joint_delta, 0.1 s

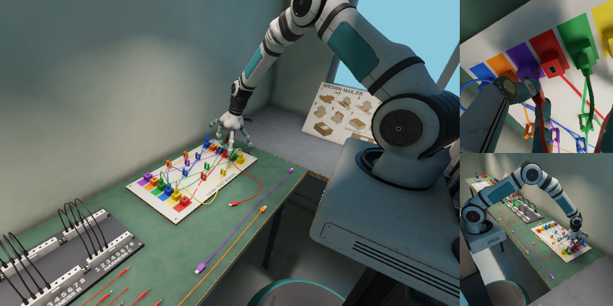R joints 28 53 88 17 30 -134, 630 -265 841, 20 5 -98, -4 100 4, 79, tips 0 -7 146, 111 -36 129, 69 94 130, -4 19 147, -110 -36 130. Torso joints 735. Base. Camera 162 532 1367, 41 -74 -54, -85 -52 7

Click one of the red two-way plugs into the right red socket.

R502514506526465477485t500512492i501501500m500500499r504481490l499500499
